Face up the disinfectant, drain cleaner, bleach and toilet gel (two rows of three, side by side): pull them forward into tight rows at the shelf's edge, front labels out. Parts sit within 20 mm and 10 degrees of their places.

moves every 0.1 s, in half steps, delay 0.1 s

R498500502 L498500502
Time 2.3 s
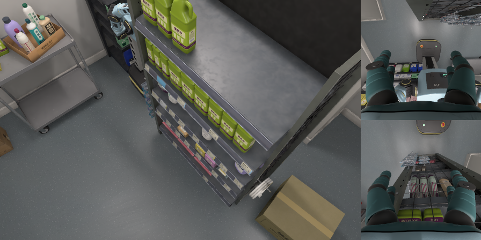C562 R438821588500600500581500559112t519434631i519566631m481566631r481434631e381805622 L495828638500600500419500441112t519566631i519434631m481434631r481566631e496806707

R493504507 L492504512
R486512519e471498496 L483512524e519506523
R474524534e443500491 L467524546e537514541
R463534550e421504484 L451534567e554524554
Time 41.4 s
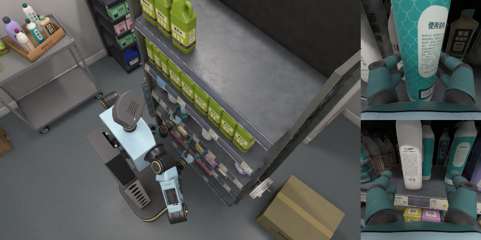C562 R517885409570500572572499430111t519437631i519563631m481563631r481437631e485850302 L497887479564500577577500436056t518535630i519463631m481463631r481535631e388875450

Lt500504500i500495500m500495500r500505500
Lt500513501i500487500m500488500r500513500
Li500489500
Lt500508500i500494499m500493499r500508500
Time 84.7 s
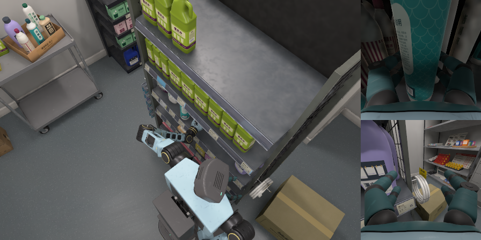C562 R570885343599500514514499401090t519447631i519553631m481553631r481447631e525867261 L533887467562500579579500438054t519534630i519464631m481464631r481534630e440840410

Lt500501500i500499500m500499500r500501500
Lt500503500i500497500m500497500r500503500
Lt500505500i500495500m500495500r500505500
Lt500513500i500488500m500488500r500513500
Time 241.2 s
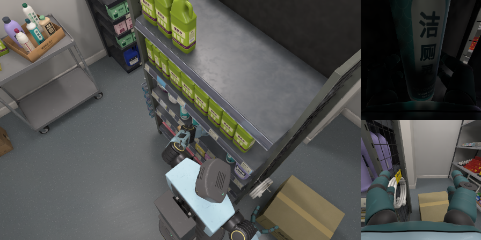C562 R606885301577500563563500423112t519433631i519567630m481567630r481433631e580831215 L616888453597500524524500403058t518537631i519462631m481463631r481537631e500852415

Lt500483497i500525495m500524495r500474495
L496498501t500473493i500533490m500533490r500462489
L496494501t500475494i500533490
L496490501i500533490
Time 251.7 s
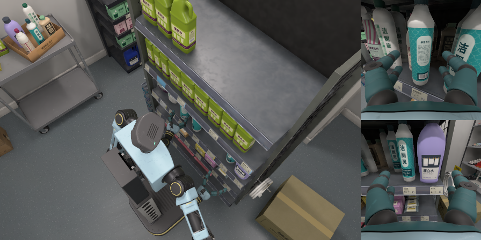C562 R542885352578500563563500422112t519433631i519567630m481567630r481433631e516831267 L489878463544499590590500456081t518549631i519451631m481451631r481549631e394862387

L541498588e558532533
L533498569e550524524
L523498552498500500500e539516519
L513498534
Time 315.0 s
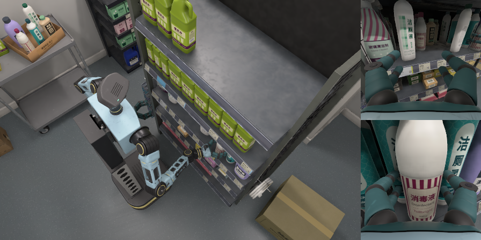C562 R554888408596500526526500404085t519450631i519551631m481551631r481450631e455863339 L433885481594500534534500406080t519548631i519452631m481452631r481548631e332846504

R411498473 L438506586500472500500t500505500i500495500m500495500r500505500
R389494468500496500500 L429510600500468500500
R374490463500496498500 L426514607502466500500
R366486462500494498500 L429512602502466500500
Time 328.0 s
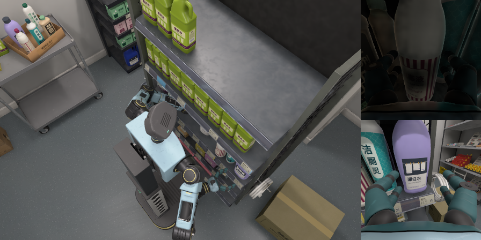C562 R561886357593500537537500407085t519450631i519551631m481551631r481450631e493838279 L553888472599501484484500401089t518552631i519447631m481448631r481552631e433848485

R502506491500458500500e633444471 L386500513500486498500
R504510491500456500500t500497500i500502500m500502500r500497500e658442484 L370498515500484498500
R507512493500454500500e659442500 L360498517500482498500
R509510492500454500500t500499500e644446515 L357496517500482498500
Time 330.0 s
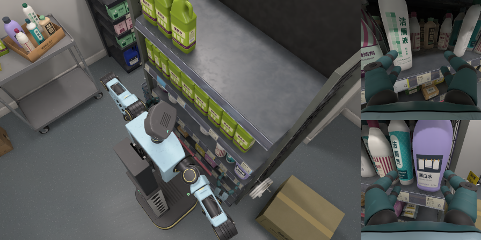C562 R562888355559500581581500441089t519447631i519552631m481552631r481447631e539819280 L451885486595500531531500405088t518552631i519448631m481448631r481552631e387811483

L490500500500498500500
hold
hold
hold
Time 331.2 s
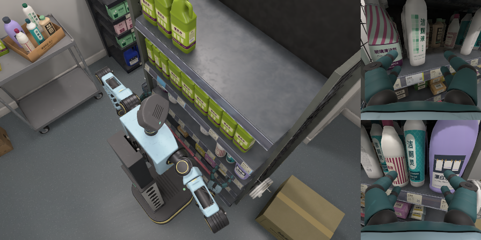C562 R552888368559500581581500441089t519447631i519552631m481553631r481447631e531819291 L438885498595500533533500405088t519552631i519448631m481448631r481552631e378811494

B500555500
B500560500
B500564500
B500566500
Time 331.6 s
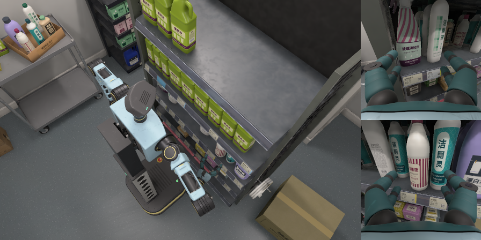C562 R536888386559500581581501441089t519447631i519552631m481553631r481447631e516819309 L423885517595500533533500405088t519552631i519448631m481448631r481552631e364811511

B500568500
B500569500
B500569499
B500568499
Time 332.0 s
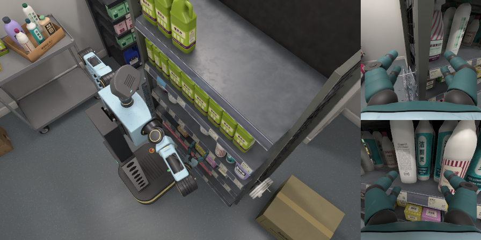C562 R518888409559500581581500441089t519447631i519552631m481552631r481447631e498819331 L404885540595500533533500405088t519552631i519448631m481448631r481552631e345811534

B499566500
R500500500 B499563500
B500559500
B500554500
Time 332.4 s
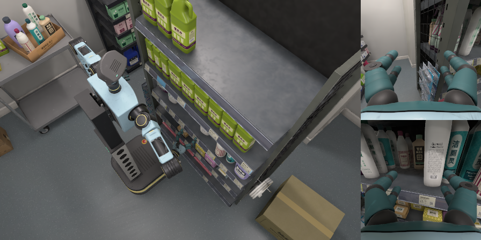C562 R500888431559500581581500441089t519447631i519552631m481552631r481447631e479819353 L386885561595500532532500405088t518552631i519448631m481448631r481552631e327811556

B500549500
B500543500
B500537500
B500530500
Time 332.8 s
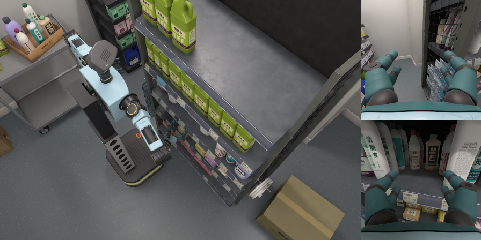C562 R487888447559500581581500441089t519447631i519552631m481553631r481447631e466819369 L374885577595500532532500405088t519552631i519448631m481448631r481552631e314811573

B500522500
B500514500
hold
hold
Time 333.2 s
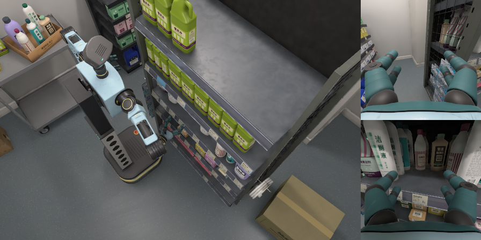C562 R481888453559500581581500441089t519447631i519552631m481552631r481447631e459819377 L368885584595500532532500405088t518552631i519448631m481448631r481552631e307811580

hold
hold
hold
hold
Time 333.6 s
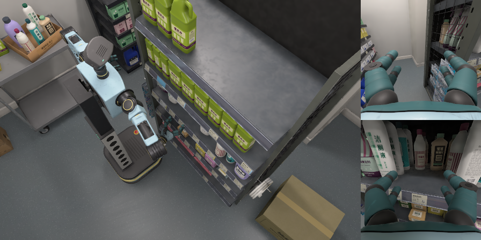C562 R482888452559500581581500441089t519447631i519552631m481553631r481447631e459819377 L369885583595500532532500405088t519552631i519448631m481448631r481552631e307811580

R512500518
R526500537e503514505
R544500564e506524509
R556500584e500538510
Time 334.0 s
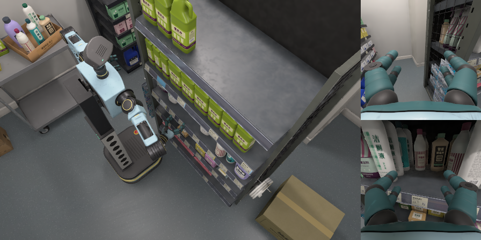C562 R484888456559500581581500441089t519447631i519552631m481553631r481447631e459820377 L369885583595500532532500405088t518552631i519448631m481448631r481552631e307811580

R567500598
R573498607
R576498611
R576498613
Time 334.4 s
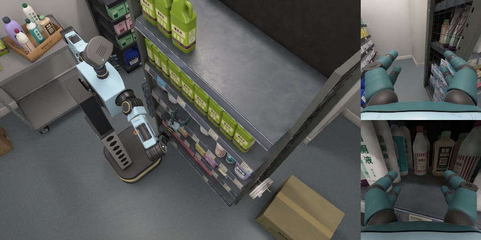C562 R495888472559499581581500441089t519447631i519552631m481553631r481447631e457828379 L369885583595500533533500405088t518552631i519448631m481448631r481552631e307811581

R576498613
R574498609
R568498600
R559500588
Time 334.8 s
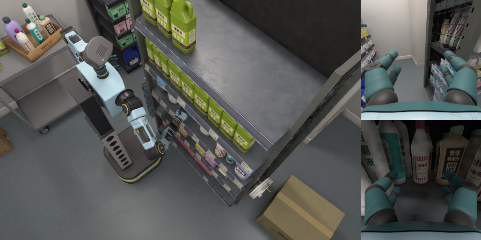C562 R507888490559499581581500441089t519447631i519552631m481553631r481447631e454842385 L369885583595500533533500405088t518552631i519448631m481448631r481552631e307811581

R547500570
R536500554
R521500532
R511500516
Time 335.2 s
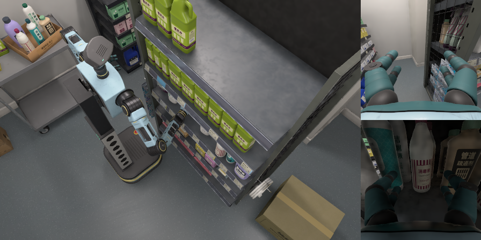C562 R515888501559499581581500441089t519447631i519552631m481553631r481447631e455852394 L369885584595500533533500405088t518552631i519448631m481448631r481552631e307811581

hold
hold
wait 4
R497498496
hold
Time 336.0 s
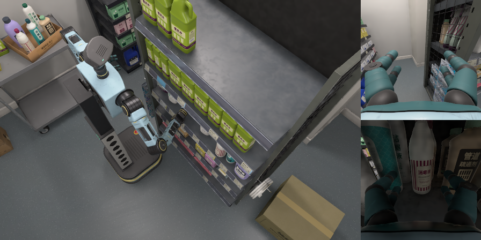C562 R516888503559500581581500441089t519447631i519552631m481553631r481447631e456853396 L369885584595500532532500405088t518552631i519448631m481448631r481552631e307811580

hold
hold
hold
R508500509
R517500521
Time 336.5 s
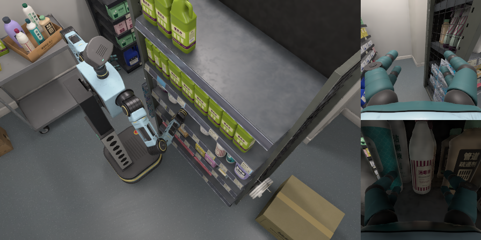C562 R516888502559500581581500441089t519447631i519552631m481553631r481447631e455853395 L369885584595500532532500405088t518552631i519448631m481448631r481552631e307811581

R530500539
R540498553
R548500566
R553500569
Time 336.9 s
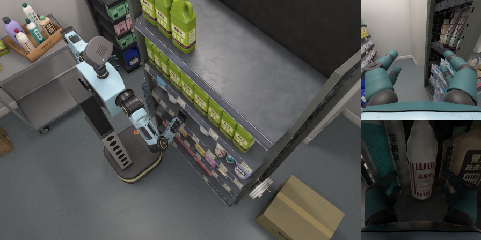C562 R520888509559500581581500441089t519447631i519552631m481553631r481447631e457856400 L369885584595500533533500405088t518552631i519448631m481448631r481552631e307811581

R550498565
R542498557
R534498544
R525498534
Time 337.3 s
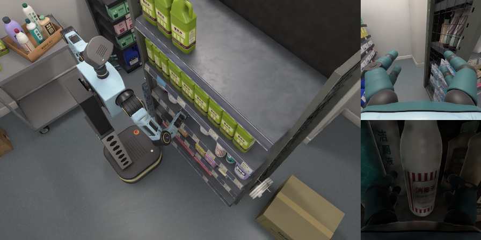C562 R528888519559500581581500441089t519447631i519552631m481553631r481447631e461860411 L369885584595500533533500405088t518552631i519448631m481448631r481552631e307811581

R517498521
hold
hold
Rt500505500i500495500m500495500r500505500
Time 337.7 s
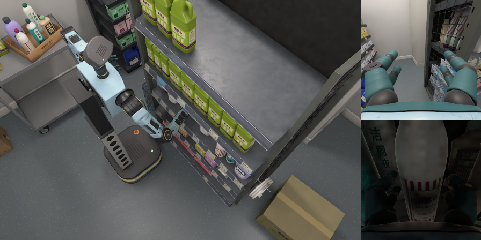C562 R531888523559500581581500441089t519447631i519552631m481553631r481447631e463861416 L369885584595500532532500405088t518552631i519448631m481448631r481552631e307811581

Rt500512500i500489500m500489500r500511500
hold
Rt500511500i500489500m500489500r500511500
Rt500509500i500490500m500489500r500511500
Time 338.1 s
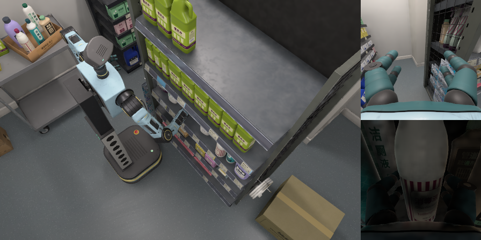C562 R531888523559500581581500441070t519458631i519544631m481544631r481456632e463861416 L369885584595500532532500405088t518552631i519448631m481448631r481552631e307811580

Rt500500499i500500499m500500499r500504500
Rt500509499i500487499m500486499r500512499
Rt500518497i500472495m500472495r500526495
Rt500526495i500460491m500460491r500536491
R499492496
R499486496
R499484496r500535491
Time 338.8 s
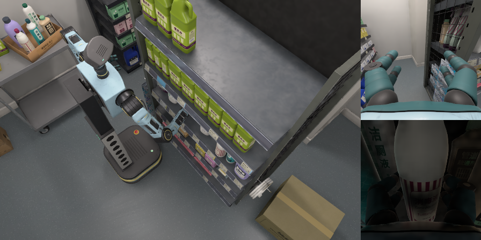C562 R531888523559500581581500441064t519461631i519541631m481541631r481461631e463861416 L369885584595500532532500405088t518552631i519448631m481448631r481552631e307811580

R500484498500500498500m500462491
hold
hold
hold
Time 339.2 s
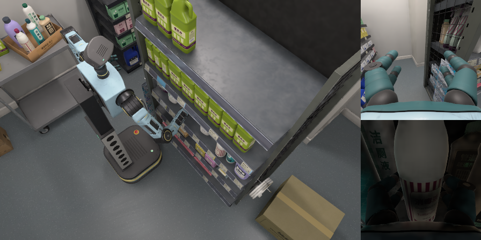C562 R531886523559500581581500441064t519461630i519541631m481541631r481461631e462861416 L369885584595500532532500405088t518552631i519448631m481448631r481552631e307811581

R500494498
R497494495502502500500
R495494487502508500500
R490496473500516500500
R488496460500526500500
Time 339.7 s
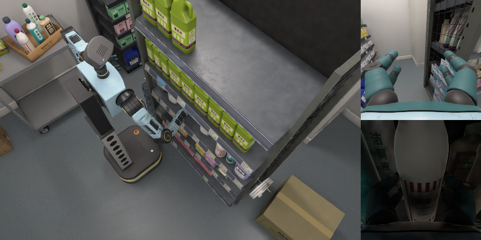C562 R531886522560500580580500440064t518461630i519541631m481541631r481461631e461861415 L369885584595500532532500405088t518552631i519448631m481448631r481552631e307811580

R485496446500534500500e397548505
R484496434500542500500e384546512
R485498426500548500500e387538515
R488500421500550500500e396530519
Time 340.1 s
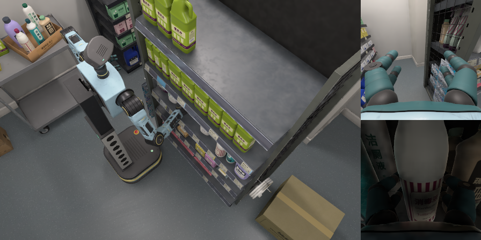C562 R529885515572500570570500428063t518461630i519541631m481541631r481461631e447868416 L369885584595500532532500405088t518552631i519448631m481448631r481552631e307811580

R494500420500552500500
R500498422500552498500
R507498425500552498500
R514496428500552500500
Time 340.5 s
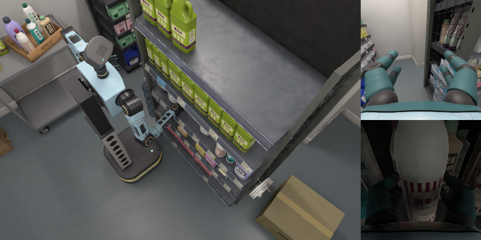C562 R529886502588500548548500412063t518461630i519541631m481541631r481461631e431872418 L369885584595500532532500405088t518552631i519448631m481448631r481552631e307811580

R520498430500550500500
R525496432502548500500
R524496440502544500500
R522496448500538500500
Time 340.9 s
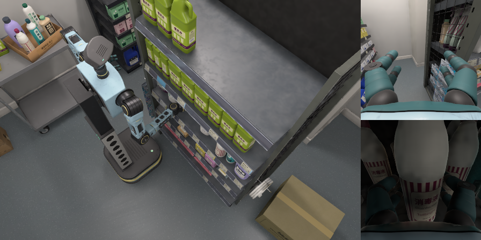C562 R532886490598500522522500402063t518461630i519541631m481541631r481461631e426874424 L369885584595500532532500405088t518552631i519448631m481448631r481552631e307811581

R518496459500530500500
R516496468500524500500
R510502478500516500500
R505508485
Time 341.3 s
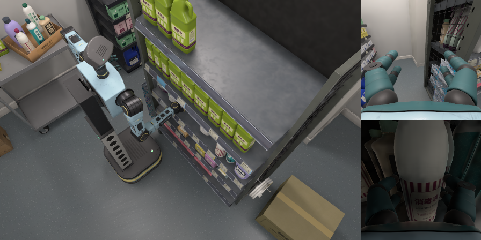C562 R535886483600500504504500400063t518461630i519541631m481541631r481461631e425875429 L369885584595500532532500405088t518552631i519448631m481448631r481552631e307811581

R502512491t500512499i500480498m500480498r500518498
R499510496t500499500i500499500m500499500r500499500
R500504498t500498500i500502500m500502500r500498500
Rt500496500i500504500m500504500r500496500
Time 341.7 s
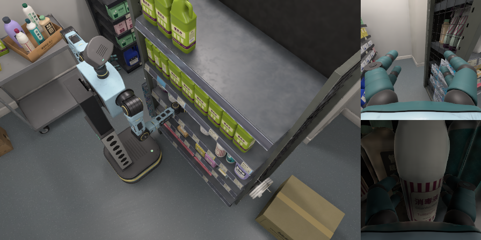C562 R536888481600500500500500400065t518460631i519542631m481542631r481460631e426875430 L369885584595500532532500405088t518552631i519448631m481448631r481552631e307811580

Rt500489500i500510500m500510500r500490500
Rt500488501i500512500m500513500r500489500
Rt500492501i500508500m500508500
Rt500497500i500502500m500502500
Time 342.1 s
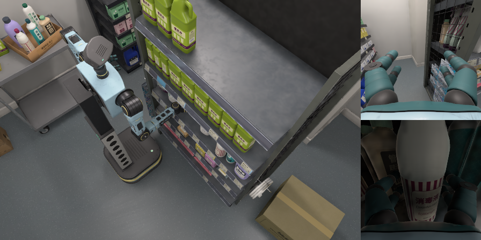C562 R536888481600500500500500400083t518450631i519550631m481550631r481452631e426875430 L369885584595500532532500405088t518552631i519448631m481448631r481552631e307811580

Rr500499500
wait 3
R483500495502496500500
R464500495502492500500
R438500496502482500500
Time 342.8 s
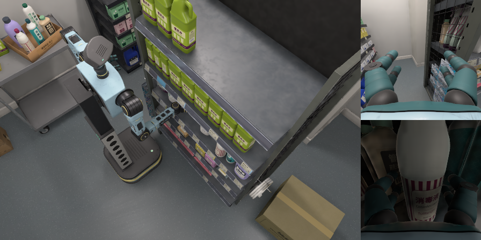C562 R536888481600500500500500400089t518447631i519552631m481553631r481448631e425875430 L369885584595500532532500405088t519552631i519448631m481448631r481552631e307811580

R423498502500472500500t500501500
R417498513500462498500t500505501i500494501m500494501r500506501
R421500524500456498500t500501500i500499500m500498500r500501500
R432500538500452500500t500504500i500494500m500495500r500505500e502474420
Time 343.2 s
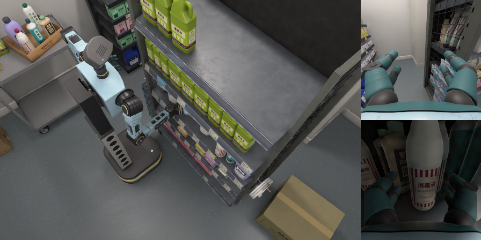C562 R525888482599500513513500401087t518449631i519552632m481552632r481449632e418873421 L369885584595500532532500405088t519552631i519448631m481448631r481552631e307811580

R447500548500450500500t500499499i500502499m500502499r500498499
R462498555502448500500i500501499m500501499r500499499
R477498558502448500500t500499500i500501500m500501500
R494498558500448500500
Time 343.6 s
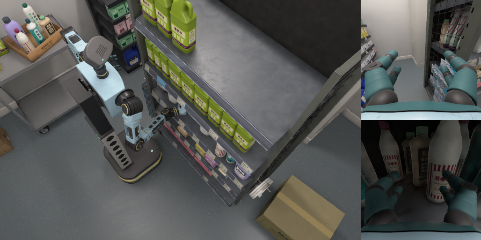C562 R515887489592500538538500408083t518450631i519550631m481550631r481450631e420869409 L369885584595500532532500405088t518552631i519448631m481448631r481552631e307811580

R504498558500448500500t500501500i500499500m500499500r500501500
R512498559500448500500t500501500
R516498560500448500500
R520498559498448500500
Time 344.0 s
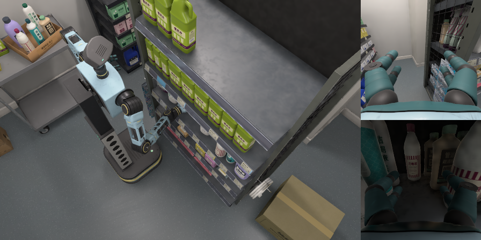C562 R514887500578499562562500422082t518451631i519549631m481550631r481450631e432866403 L369885584595500532532500405088t518552631i519448631m481448631r481552631e307811580

R522500557498448500500
R522500555498448500500
R521500551498450500500
R518500547498454500500
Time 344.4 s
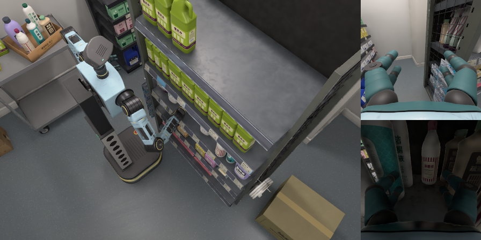C562 R516887511558498582582500442082t518451631i519549631m481549631r481451631e453859402 L369885584595500532532500405088t518552631i519448631m481448631r481552631e307811580

R515500542496460501500
R507498535496466501500
R504498530498474500500
R500498518
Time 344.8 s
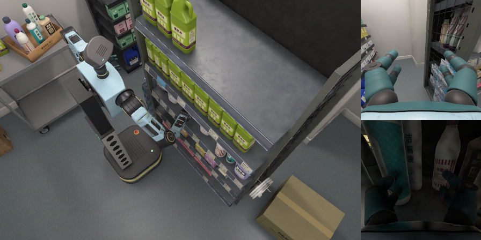C562 R518887519538499593593500462082t518451631i519549631m481549631r481451631e469851407 L369885584595500532532500405088t519552631i519448631m481448631r481552631e307811580

hold
hold
hold
R500498498500498500500
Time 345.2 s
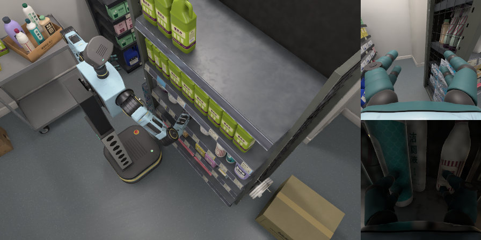C562 R518887521531500595595500468082t518451631i519549631m481549631r481451631e472849409 L369885584595500532532500405088t518552631i519448631m481448631r481552631e307811580

hold
hold
hold
hold
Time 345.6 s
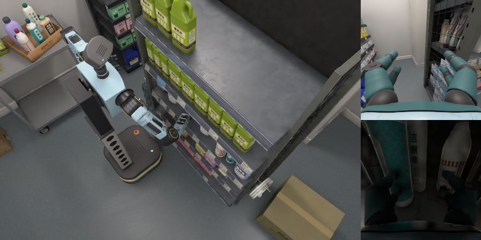C562 R518887521531500595595500469082t518451631i519549631m481549631r481451631e473848409 L369885584595500532532500405088t518552631i519448631m481448631r481552631e307811580

R505498487500506500500
R511498475500512500500
R518498470500522500500
R523498471500530500500t500499500i500501500r500499500
R527500482500538500500
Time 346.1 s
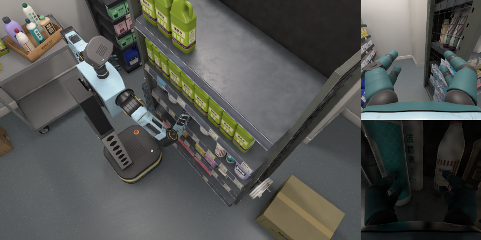C562 R519887519536500593593500464082t518451631i519549631m481549631r481451631e471849407 L369885584595500532532500405088t519552631i519448631m481448631r481552631e307811580

R530502496500544500500
R530504508500548500500
R530504514500550500500
R526504515500546500500
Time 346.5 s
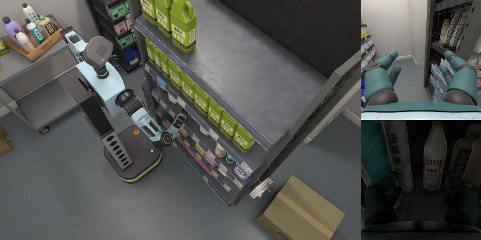C562 R525887518555500584584500445084t518450631i519550631m481549631r481450631e460859409 L369885584595500533533500405088t518552631i519448631m481448631r481552631e307811580

R520506516500542500500e390570600
R514504518500534500500e411548594
R508504517500526500500e433532581
R504502511500518500500e456518556
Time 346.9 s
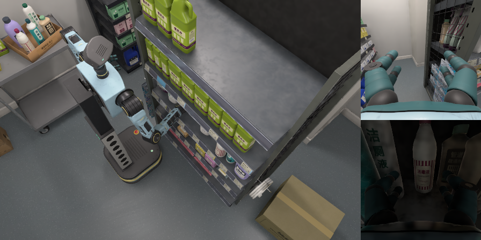C562 R529887520572500569569500428084t518450631i519550631m481549631r481450631e443871423 L369885584595500533533500405088t518552631i519448631m481448631r481552631e307811581

Re476508532
hold
hold
hold
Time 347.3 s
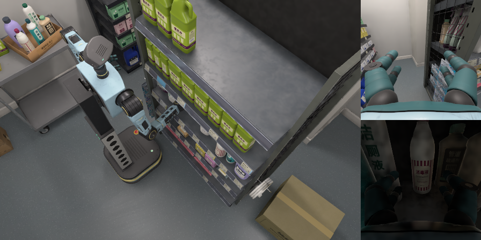C562 R530888522577500563563499423084t518450631i519550631m481549631r481450631e438874430 L369885584595500532532500405088t519552631i519448631m481448631r481552631e307811581

R509500506
R521500514500500502500
R538498527
R552498536
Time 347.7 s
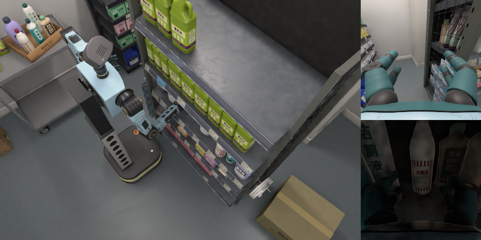C562 R531888523578500563563500422084t518450631i519550631m481549631r481450631e439873431 L369885584595500532532500405088t518552631i519448631m481448631r481552631e307811580

R562498544
R567500547
R564500542
R555500538
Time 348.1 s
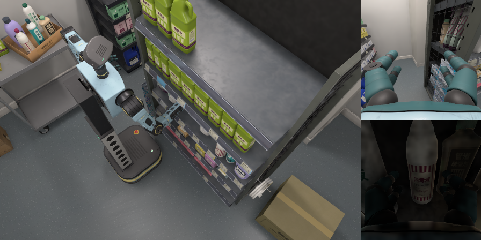C562 R540888530578500563563500422084t518450631i519550631m481549631r481450631e448871438 L369885584595500532532500405088t518552631i519448631m481448631r481552631e307811580

R544500528
R535498521
R523498512
hold
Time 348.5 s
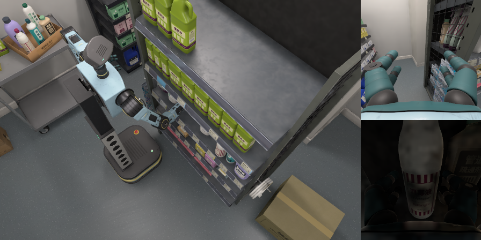C562 R548888535578500563563500422084t518450631i519550631m481549631r481450631e458866444 L369885584595500532532500405088t519552631i519448631m481448631r481552631e307811580

hold
Rt500507500i500494500m500494500r500506500
Rt500513500i500488500m500488500r500512500
Rt500513500i500488500m500488500r500512500
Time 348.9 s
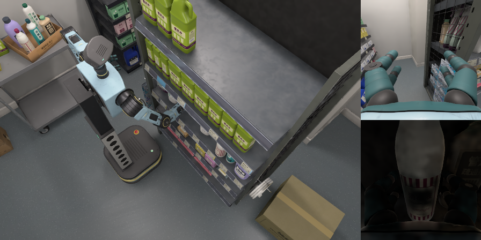C562 R549888536578500563563500422082t518451631i519549631m481549631r481451631e459865445 L369885584595500532532500405088t518552631i519448631m481448631r481552631e307811580

Rt500506500i500489500m500489500r500512500
Rt500508500i500489500m500488500r500512500
Rt500518498i500474496m500473496r500526496
Rt500526495i500463491m500462491r500538491
R500492498
